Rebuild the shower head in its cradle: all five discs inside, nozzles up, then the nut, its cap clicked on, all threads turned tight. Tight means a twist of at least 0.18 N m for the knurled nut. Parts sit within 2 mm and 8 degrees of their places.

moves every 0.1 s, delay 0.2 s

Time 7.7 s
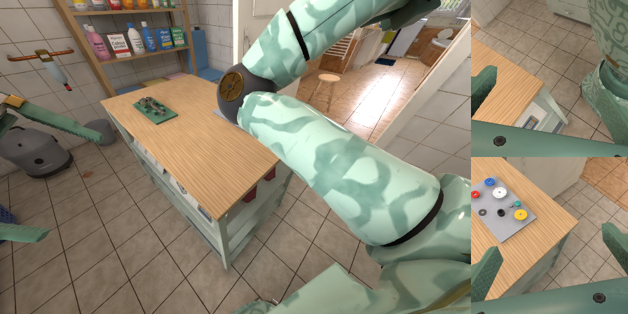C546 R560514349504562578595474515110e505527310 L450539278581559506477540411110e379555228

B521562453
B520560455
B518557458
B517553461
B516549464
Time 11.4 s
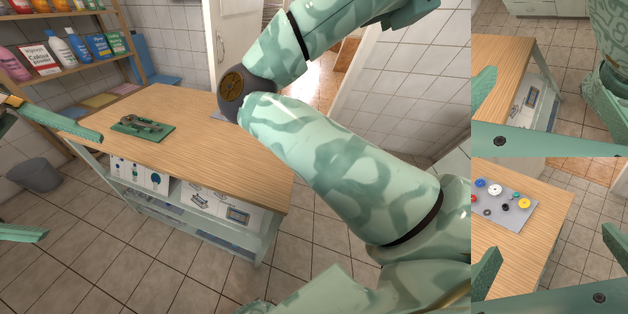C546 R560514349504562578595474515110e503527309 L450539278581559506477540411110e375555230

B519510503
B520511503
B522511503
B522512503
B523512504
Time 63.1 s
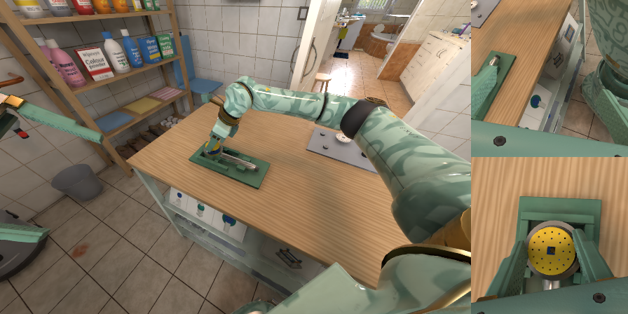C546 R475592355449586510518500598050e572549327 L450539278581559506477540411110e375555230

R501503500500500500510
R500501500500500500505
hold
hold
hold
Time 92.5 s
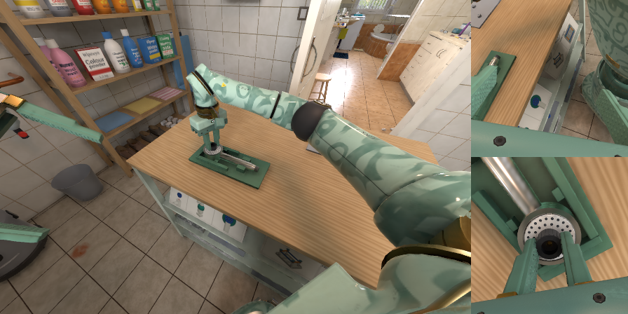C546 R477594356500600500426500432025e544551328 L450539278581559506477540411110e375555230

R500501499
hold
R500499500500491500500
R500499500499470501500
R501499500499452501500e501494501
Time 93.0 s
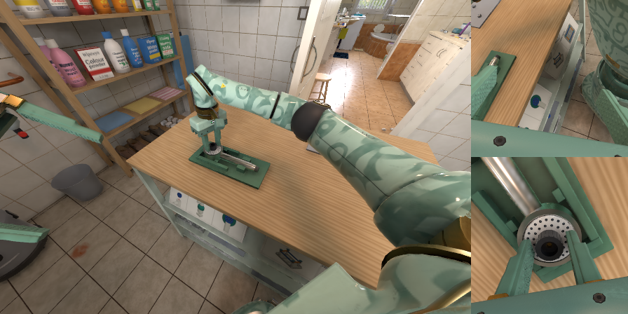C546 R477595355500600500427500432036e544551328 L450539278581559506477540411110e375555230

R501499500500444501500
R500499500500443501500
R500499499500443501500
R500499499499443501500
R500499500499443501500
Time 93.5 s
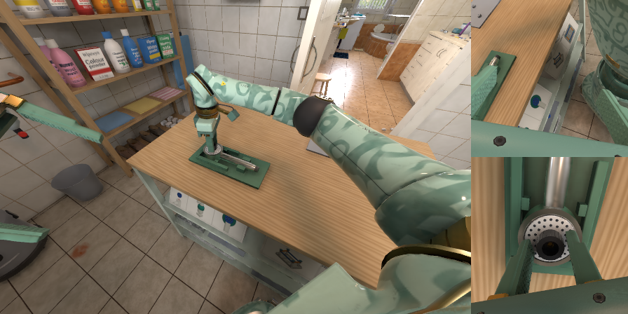C546 R477595356501600500498500400036e545548329 L450539278581559506477540411110e375555230

R500499500500443502500
R500499499500443502500
R500499499499442501500
R500499500499443501500
R500499500500444501500
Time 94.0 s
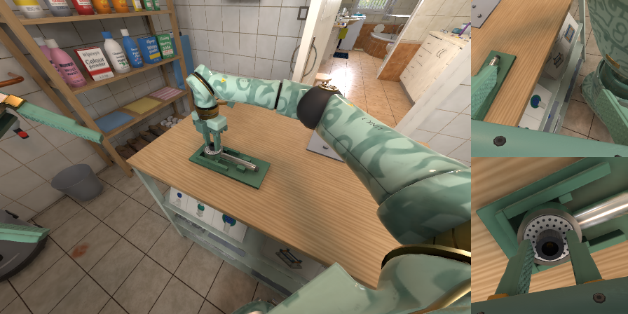C546 R477595355500600501585500448036e546542329 L450539278581559506477540411110e375555230

R501499500500443501500
R500499499500443501500
R500499499499442502500
R500499499499443501500
R501499500499443501500
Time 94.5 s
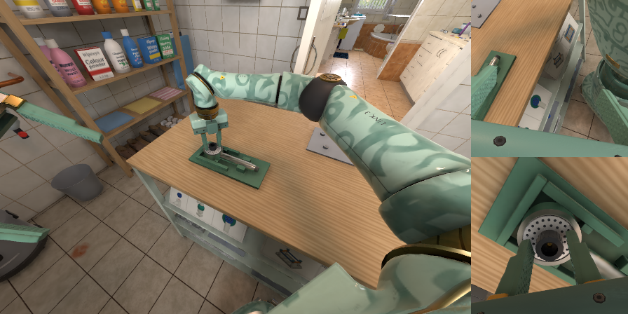C546 R477595356500600500588500547036e545537329 L450539278581559506477540411110e375555230

R500499500500443501500
R500499500500443501500
R500499499499443501500e501498499
R500499499499443501500
R500500499499443501500
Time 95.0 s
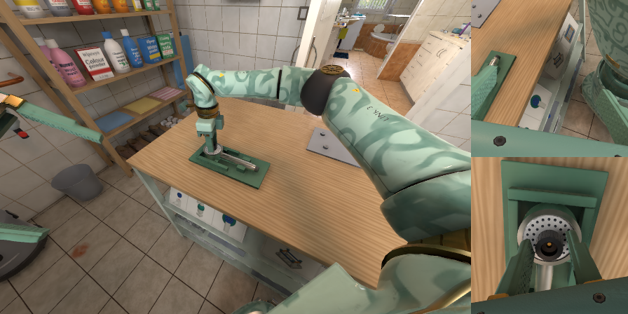C546 R477595356500600500503500600036e545534329 L450539278581559506477540411110e375555230

R500499500499443502500
R500499500500443501500
R501499500500443501500
R500499499499450501500
R500500499499467501500
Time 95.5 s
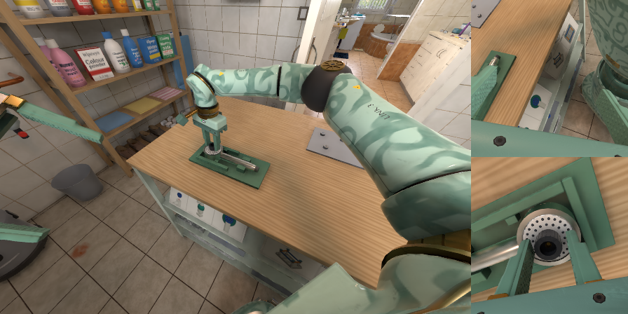C546 R477595356500600500415500553036e545532329 L450539278581559506477540411110e375555230

R500499499500484500500
R501499500501495500500
hold
R500499500500500500500
R500499500500500500478
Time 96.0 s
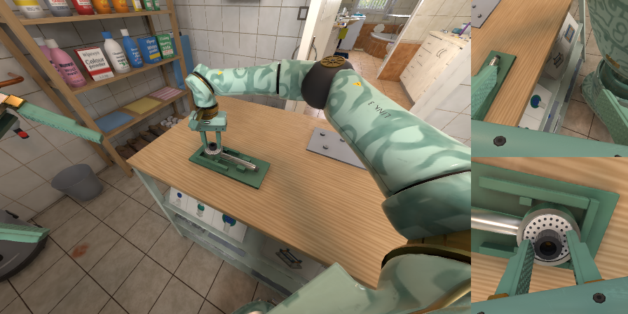C546 R477595355500600500400500504036e544530328 L450539278581559506477540411110e375555230

hold
hold
hold
R500499499500509500500
R500499499500530499500
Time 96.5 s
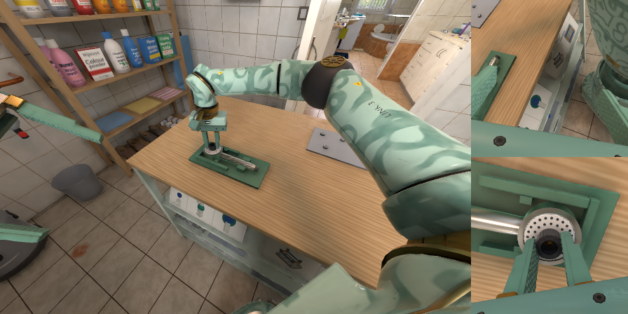C546 R477595356500600500400500504025e544530328 L450539278581559506477540411110e375555230

R500499499500548499500
R500500499500556499500
R500500499500557499500
R500500499500557499500
R500500499500557499500
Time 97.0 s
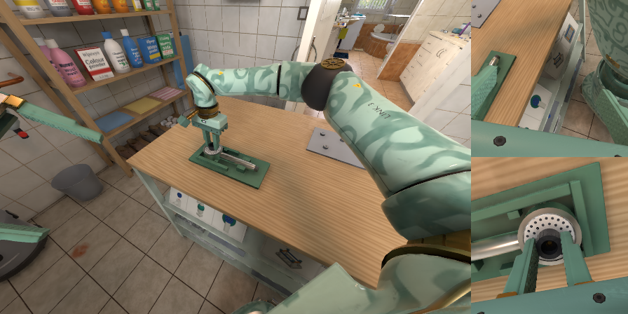C546 R477594356500600500419500559025e545531329 L450539278581559506477540411110e375555230

R500500499500557498500
R500500499500557498500e501509500
R501500499500557499500
R501501500500557499500
R501501500500558498500
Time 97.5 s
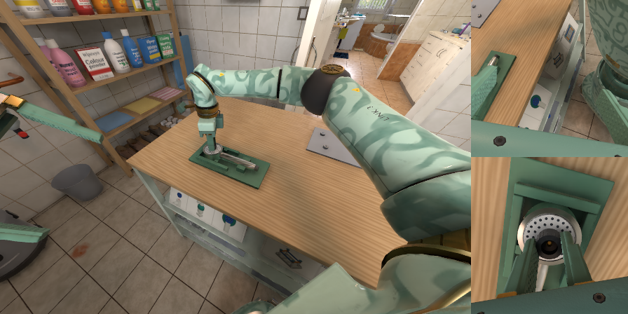C546 R477594356500600500510500599025e545535329 L450539278581559506477540411110e375555230

R500501500500557498500
R501501499500558498500
R501501499500557499500
R501501499500557499500
R501501499500557498500
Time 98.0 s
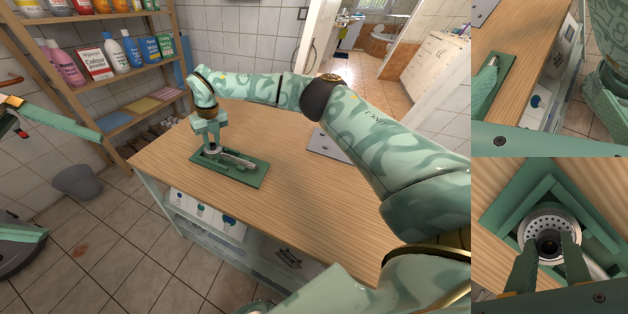C546 R477594356499600501591500541025e546538329 L450539278581559506477540411110e375555230

R501501500499558498500
R501501500499558499500
R501501499500557499500
R501501499500557498500e498513499
R501501499499557498500
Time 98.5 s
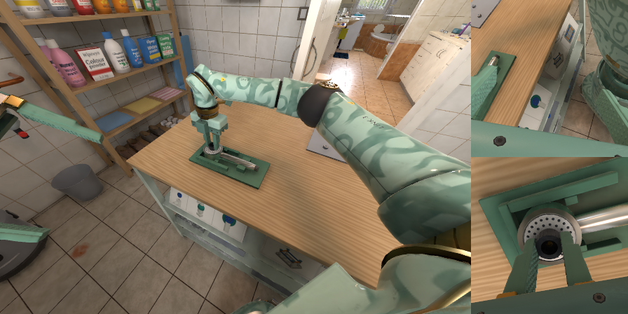C546 R477594356499600501581501442025e546542329 L450539278581559506477540411110e375555230

R501501499499557499500
R501501499499557499500
R501502499500557499500
R501502499500557499500
R500502499499550499500
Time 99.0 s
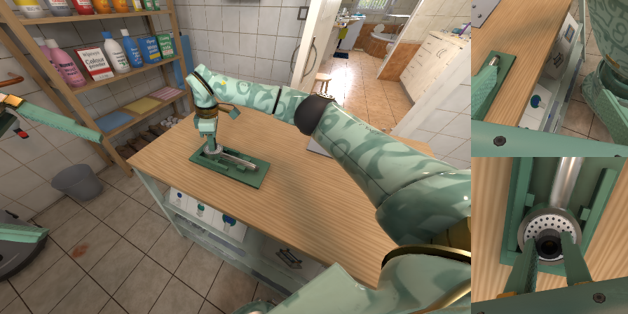C546 R477594356500600501491501400025e545548329 L450539278581559506477540411110e375555230

R500501499499532499500
R500501499499514500500
R501501499499505500500
R501501499499501500500
hold
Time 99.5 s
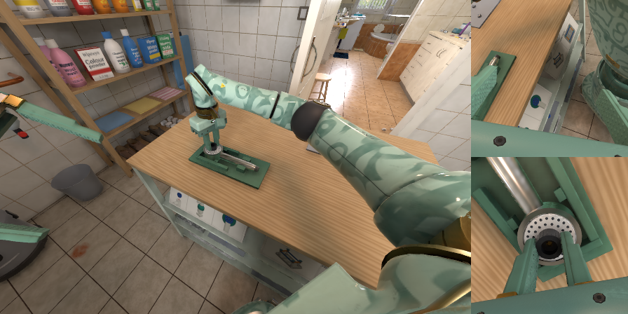C546 R477594356500600501428501430025e544551328 L450539278581559506477540411110e375555230

hold
R500501499499499500511
hold
hold
hold
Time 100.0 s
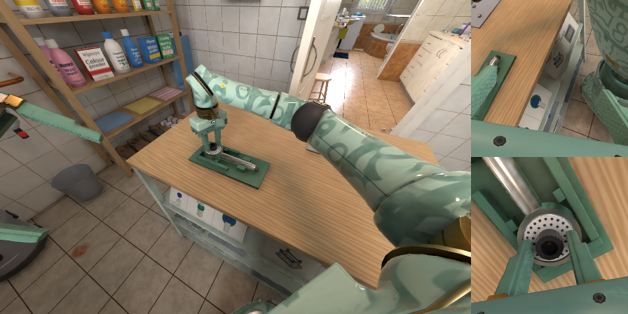C546 R477595355500600500427500431036e544551328 L450539278581559506477540411110e375555230

R501499499500491500500
R501499500500470501500
R500499500499452501500
R500499500499444501500
R500499500500443501500
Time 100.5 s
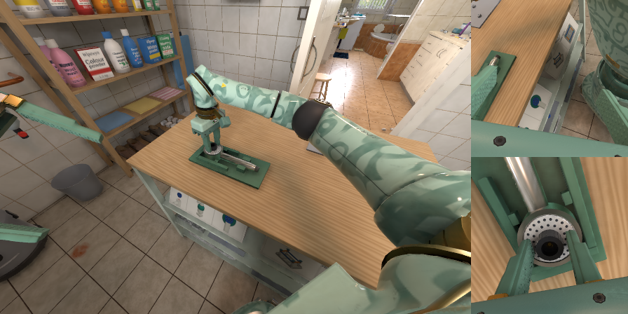C546 R477595355500600500450500413036e545550328 L450539278581559506477540411110e375555230

R500500500500443501500
R500499499499443501500
R500499499499443501500
R501499500500443502500
R500499500500443502500
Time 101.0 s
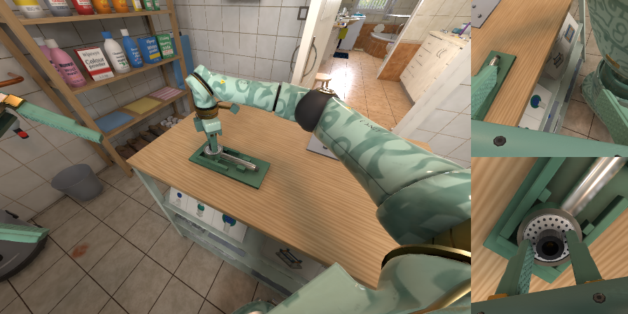C546 R477595355501600500549500413036e545545329 L450539278581559506477540411110e375555230

R500499500499443501500
R500499499499443501500
R500499499500443501500
R501499500500443502500
R500499500500443501500
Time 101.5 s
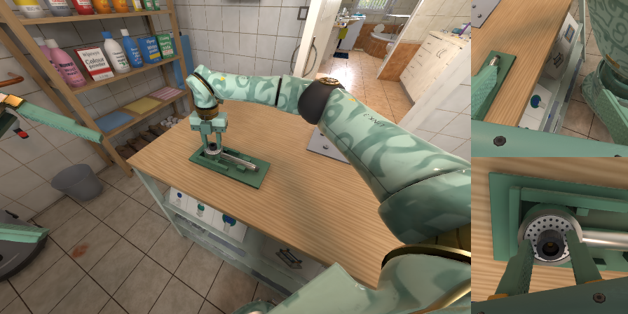C546 R477595355500600500600500499036e545540329 L450539278581559506477540411110e375555230

R500499500500443501500e500496500
R500499499499443501500
R501500499499443501500
R500499500500443501500
R500499499500443501500
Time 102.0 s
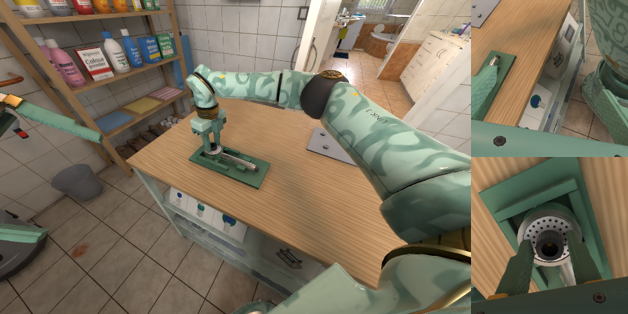C546 R477595355500600500552500586036e546536329 L450539278581559506477540411110e375555230

R500499499499443501500
R500499500499442501500
R500499500499443501500
R500499499499443501500
R500499499500443501500
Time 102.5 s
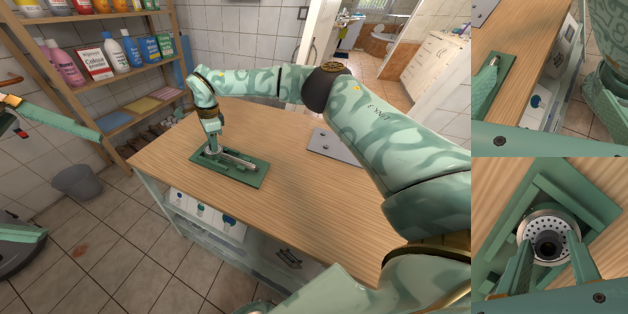C546 R477595355500600500452500588036e545533329 L450539278581559506477540411110e375555230

R500499500500443502500
R501499500499450501500
R501499500499467500500
R500499499500484500500
hold
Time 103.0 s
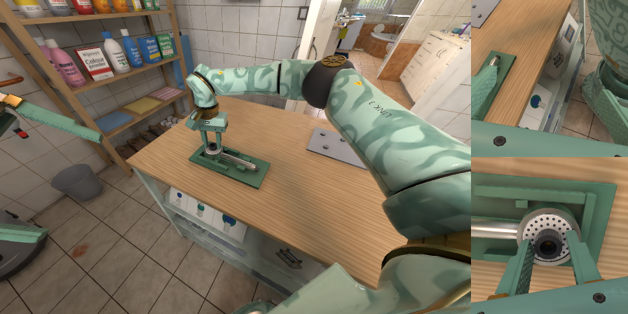C546 R477595355500600499401500511036e544530328 L450539278581559506477540411110e375555230

hold
R500500500500500500478
hold
hold
R501499499
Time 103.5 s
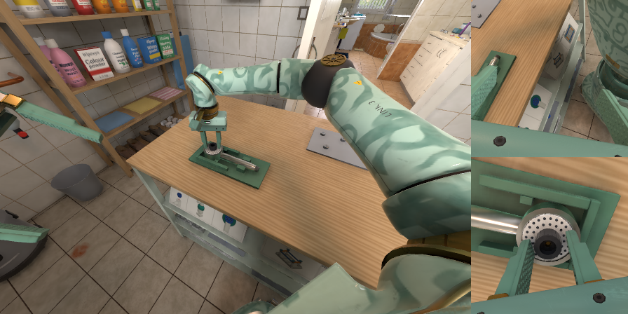C546 R477595355500600500400500502026e544529328 L450539278581559506477540411110e375555230

R501499499500502500500
R500499499500519500500
R500499499500541499500
R500499500500554499500
R501500500501557499500
R501500500501557499500e502508501
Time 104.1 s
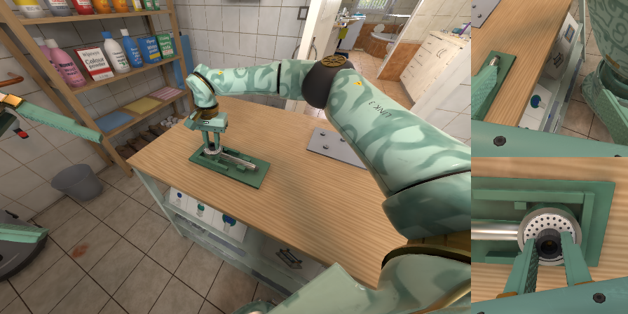C546 R477595355500600499405500530025e544530328 L450539278581559506477540411110e375555230

R500500499500557499500
R500500499500557498500
R500500499500557498500
R500500500500557498500
R500500500500558499500
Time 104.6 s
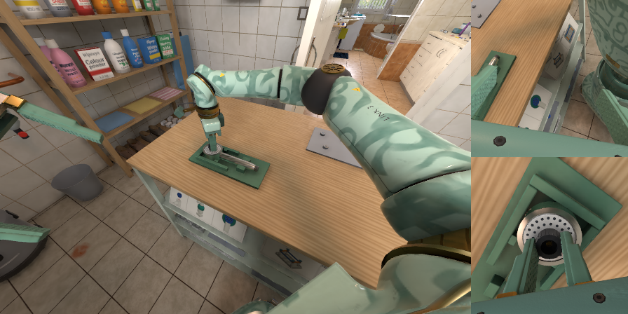C546 R477595356499600500477500597025e545534329 L450539278581559506477540411110e375555230

R501501500501558499500
R501501500501557498500
R501501500500557498500
R501501500500557498500
R501501500500557499500e498511501
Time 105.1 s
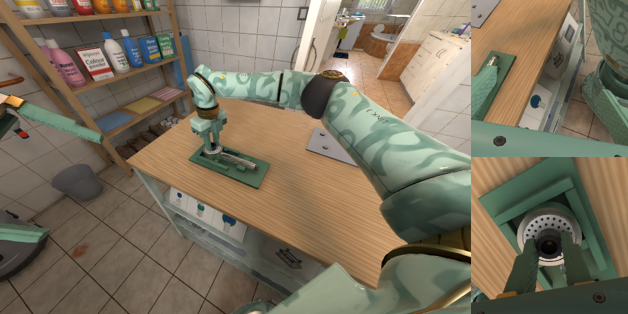C546 R477595356499600501573500568025e546537329 L450539278581559506477540411110e375555230

R501501500500557499500
R501501500500557499500
R501501500500558498500
R501501499499557498500
R501501499499557499500
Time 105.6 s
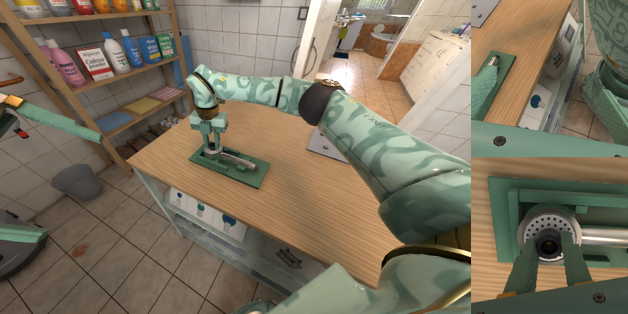C546 R477595356499600501596501472025e546541329 L450539278581559506477540411110e375555230

R502501499500558499500
R502501499500557498500
R501501499499557498500
R501501499499557499500
R501501499500557499500e498514498
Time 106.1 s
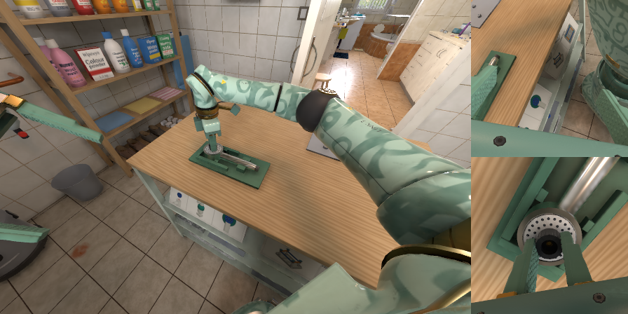C546 R477595356500600501523501403025e546545329 L450539278581559506477540411110e375555230

R501501499500556499500
R500501499499542499500
R500501499499523500500
R500501499499509500500
hold
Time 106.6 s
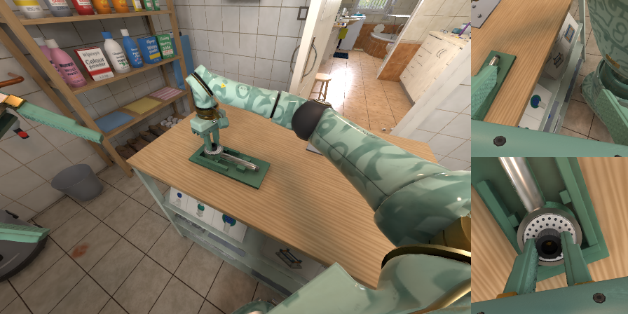C546 R477595356501600501434501425025e544551328 L450539278581559506477540411110e375555230

hold
R500501499499499500511
hold
R501500499
hold
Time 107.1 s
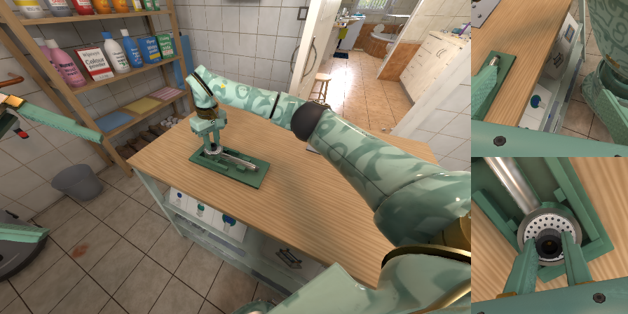C546 R477595356501600500428501431037e544551328 L450539278581559506477540411110e375555230

R501499499500492501500
R500499499500470501500
R500499500500451501500
R500499500500444501500
R500499500500444501500
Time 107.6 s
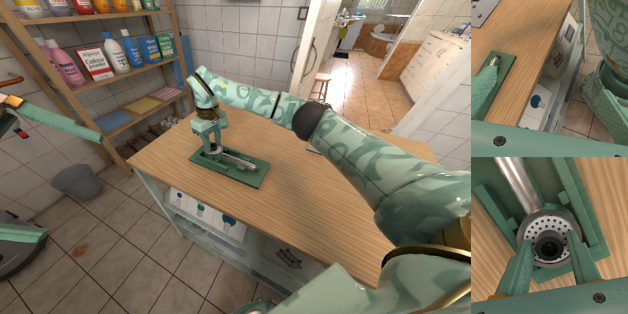C546 R477595355500600500442500419036e545550328 L450539278581559506477540411110e375555230

R500499499499443501500
R500499499499443501500
R500499500500443501500
R500499500500443501500
R500499500499443501500
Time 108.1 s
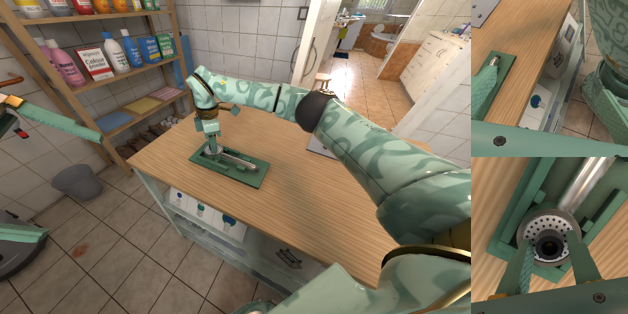C546 R477595355501600500540500408036e545545329 L450539278581559506477540411110e375555230

R501499499499443501500
R500499500499442502500
R500499500499443502500
R500499499500443501500
R500499499500443501500
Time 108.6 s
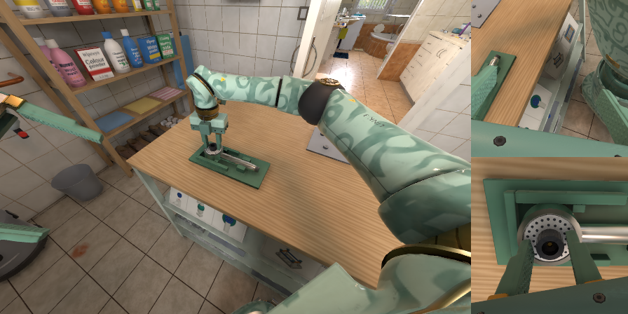C546 R477595355500600500599500489036e546540329 L450539278581559506477540411110e375555230

R500499500500443501500
R500499500499443501500
R500499499499443501500
R500499499499443501500e501496499
R500499499500443502500
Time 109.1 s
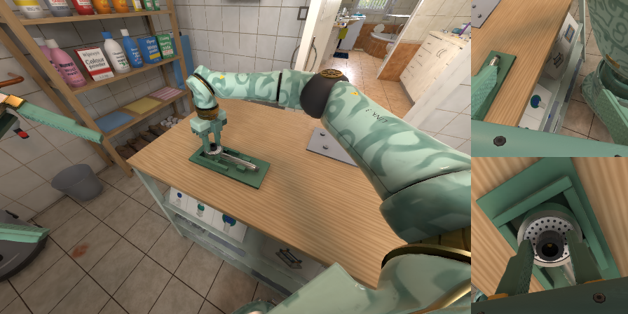C546 R477595355500600500560500580036e545535329 L450539278581559506477540411110e375555230

R501499500500443502500
R501499500499443501500
R500499500499449500500
R500499499500464501500
R500499499500480501500
